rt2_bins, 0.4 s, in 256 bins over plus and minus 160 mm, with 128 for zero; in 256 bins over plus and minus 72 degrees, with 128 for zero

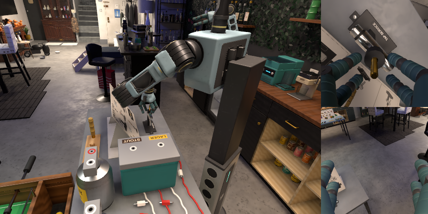R 433 -399 638, 82 44 -35, 45 -89 -7, 112, tips 19 -66 131, 19 66 131, -19 66 131, -19 -66 131. L 383 95 136, 0 0 -100, -96 -27 0, 35, tips 19 26 131, 19 -26 131, -19 -26 131, -19 26 131. Base. Camera -352 790 735, 59 -65 -49, -72 -69 4

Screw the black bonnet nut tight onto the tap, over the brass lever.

0 128 128 128 128 128 128 0 128 128 128 128 128 128 128 128 128 128 128 128 126 127 127 128 128 142 232 128 123 128 128 132 128 128 133 128 128 123 128 128 128 128
